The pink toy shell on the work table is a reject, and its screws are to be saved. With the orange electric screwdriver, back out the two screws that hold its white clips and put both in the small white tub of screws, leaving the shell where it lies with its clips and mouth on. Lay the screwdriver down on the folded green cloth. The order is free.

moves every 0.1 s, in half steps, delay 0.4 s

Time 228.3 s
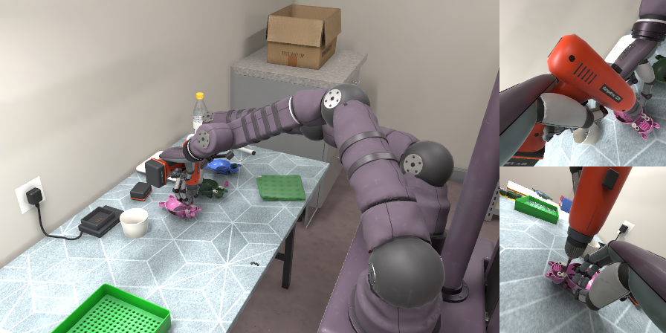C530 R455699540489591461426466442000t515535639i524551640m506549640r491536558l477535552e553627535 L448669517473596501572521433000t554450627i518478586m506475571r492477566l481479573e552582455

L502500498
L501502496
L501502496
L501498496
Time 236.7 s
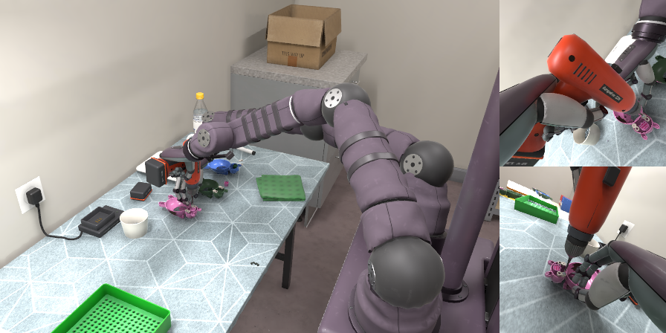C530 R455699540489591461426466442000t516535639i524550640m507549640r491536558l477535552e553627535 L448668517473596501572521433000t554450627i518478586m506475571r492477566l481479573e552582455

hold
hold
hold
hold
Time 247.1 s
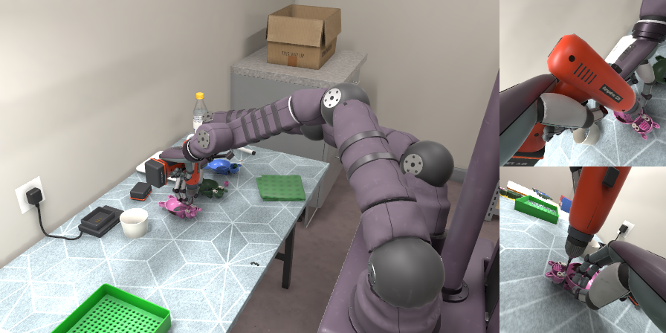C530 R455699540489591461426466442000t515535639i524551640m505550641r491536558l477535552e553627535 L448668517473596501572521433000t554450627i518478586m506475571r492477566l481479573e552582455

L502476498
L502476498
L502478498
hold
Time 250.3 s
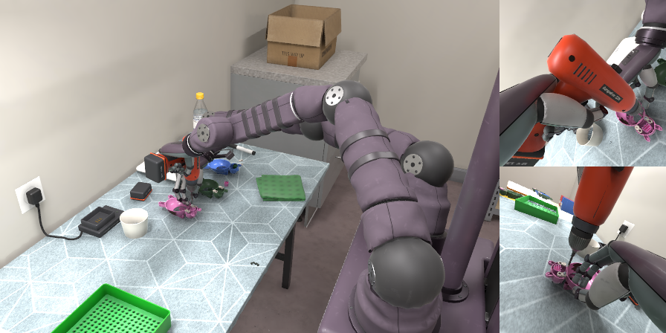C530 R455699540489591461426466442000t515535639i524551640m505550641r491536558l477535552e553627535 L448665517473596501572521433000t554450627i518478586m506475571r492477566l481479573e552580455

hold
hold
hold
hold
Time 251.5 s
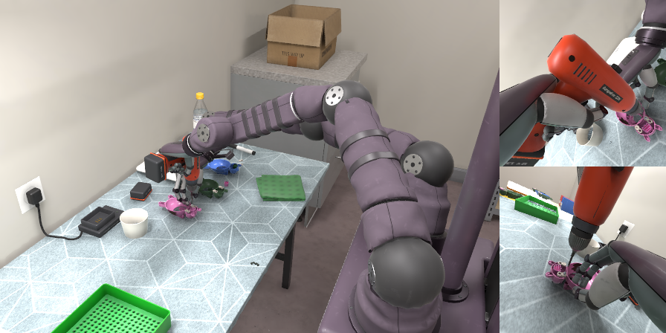C530 R455699540489591461426466442000t515535639i524551640m505550641r491536558l477535552e553627535 L448665517473596501572521433000t554450627i518478586m506475571r492477566l481479573e552580455

hold
hold
hold
hold
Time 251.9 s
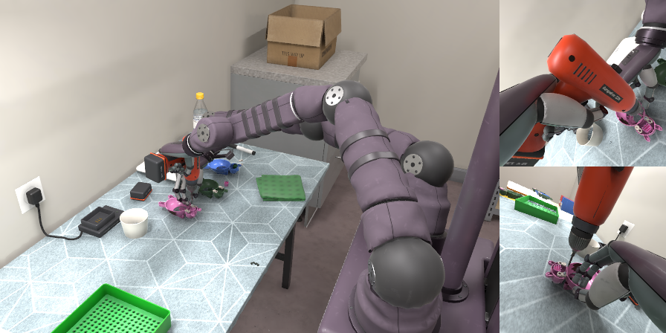C530 R455699540489591461426466442000t515535639i524551640m505550641r491536558l477535552e553627535 L448665517473596501572521433000t554450627i518478586m506475571r492477566l481479573e552580455

L502500498
L502506498
L502512498
L502512498
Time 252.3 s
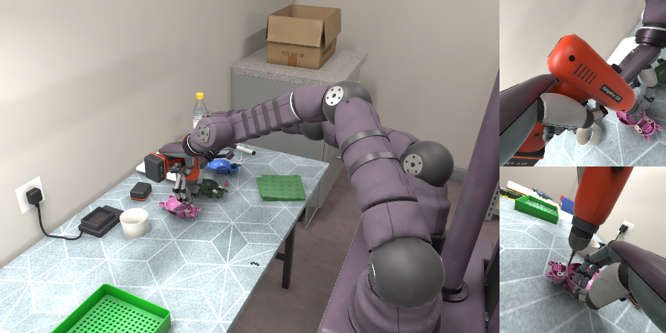C530 R455699540489591461426466442000t515535639i524551640m505550641r491536558l477535552e553627535 L448665517473596501572521433000t554450627i518478586m506475571r492477566l481479573e552580455

hold
hold
hold
hold
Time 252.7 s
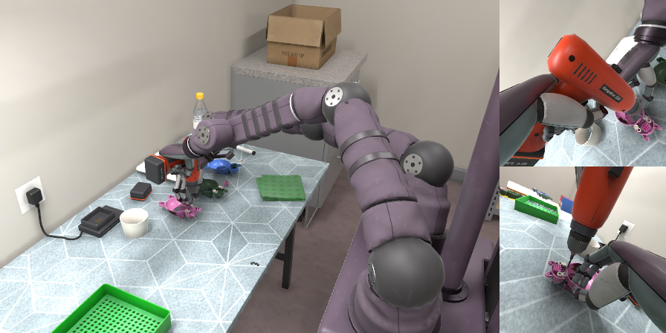C530 R455699540489591461426466442000t515535639i524551640m505550641r491536558l477535552e553627535 L448666517473596501572521433000t554450627i518478586m506475571r492477566l481479573e552581455

hold
L502494498
hold
hold
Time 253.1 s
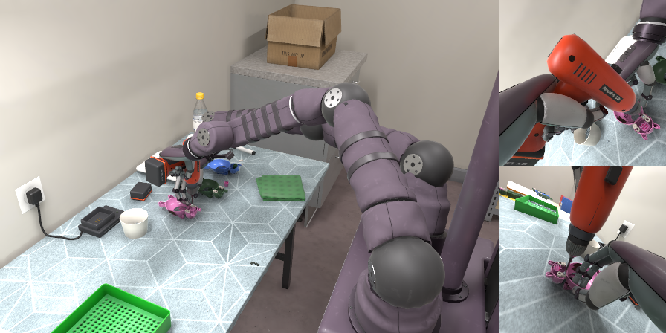C530 R455699540489591461426466442000t515535639i524551640m505550641r491536558l477535552e553627535 L448668517473596501572521433000t554450627i518478586m506475571r492477566l481479573e552582455

hold
hold
hold
hold
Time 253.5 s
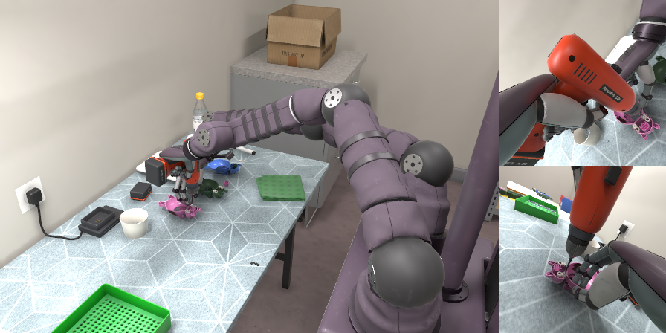C530 R455699540489591461426466442000t515535639i524551640m505550641r491536558l477535552e553627535 L448668517473596501572521433000t554450627i518478586m506475571r492477566l481479573e552582455

hold
hold
hold
Rt501521492m500484491
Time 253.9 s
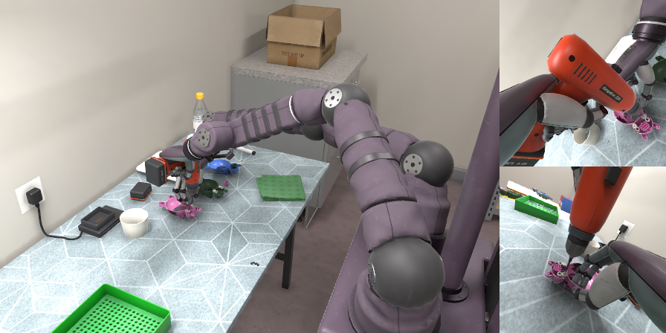C530 R455699540489591461426466442000t515535639i524551640m505550641r491536558l477535552e553627535 L448668517473596501572521433000t554450627i518478586m506475571r492477566l481479573e552582455

hold
hold
Ri498492497m497482489
hold
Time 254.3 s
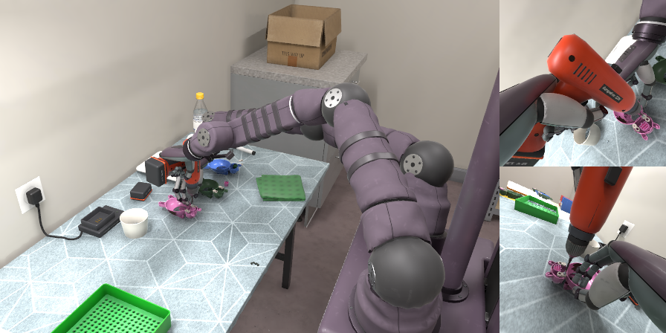C530 R455699540489591461426466442000t515535639i524551640m505550641r491536558l477535552e553627535 L448668517473596501572521433000t554450627i518478586m506475571r492477566l481479573e552582455

Rm498483490
Rt504525490i496488494m503487493
hold
hold
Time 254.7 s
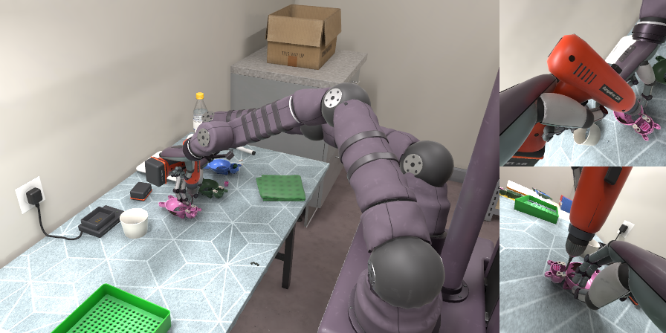C530 R455699539489591461426466442000t515535639i524550640m504549640r491536558l477535552e553627535 L448668517473596501572521433000t554450627i518478586m506475571r492477566l481479573e552582455

hold
hold
Rt501523491i499489495m498486492
hold
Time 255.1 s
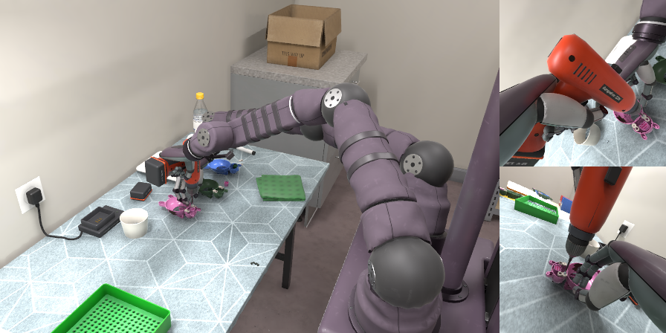C530 R455699540488591461426466442000t515535639i522550640m506549640r491536558l477535552e553627535 L448668517473596501572521433000t554450627i518478586m506475571r492477566l481479573e552582455

hold
hold
Ri498490496m501486493
hold
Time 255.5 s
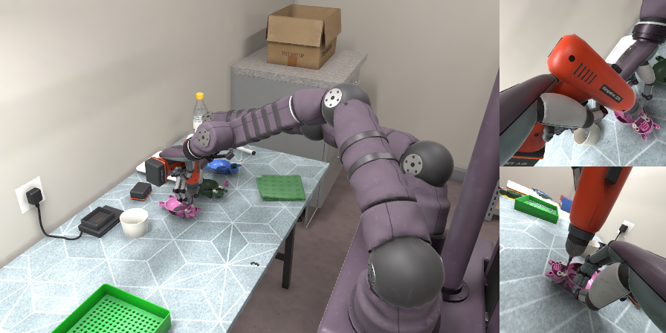C530 R455699540489591461426466442000t515535639i523550640m505549640r491536558l477535552e553627535 L448668517473596501572521433000t554450627i518478586m506475571r492477566l481479573e552582455

L501494496
Rm498485492
hold
hold
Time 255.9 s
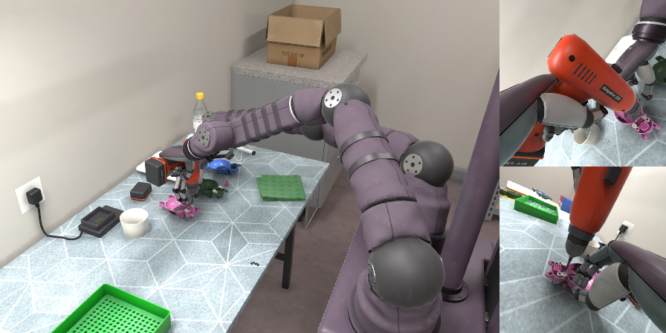C530 R455699540488591461426466442000t515535639i524550640m506549640r491536558l477535552e553627535 L448668517473596501572521433000t554450627i518478586m506475571r492477566l481479573e552582455

hold
hold
Rt500523491i498491496m497484491
hold
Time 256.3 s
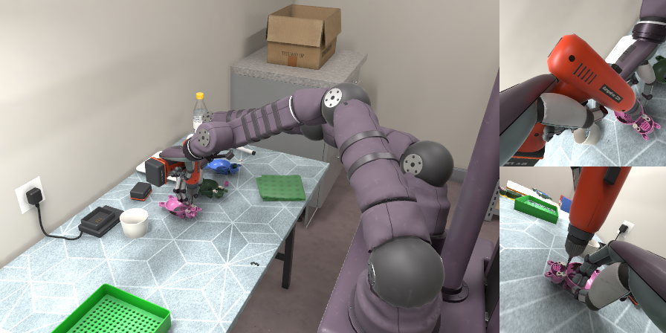C530 R455699540489591461426466442000t516535639i524550640m508549640r491536558l477535552e553627535 L448668517473596501572521433000t554450627i518478586m506475571r492477566l481479573e552582455

Rm499485491
Rt505526490i497488494m504487493
hold
hold
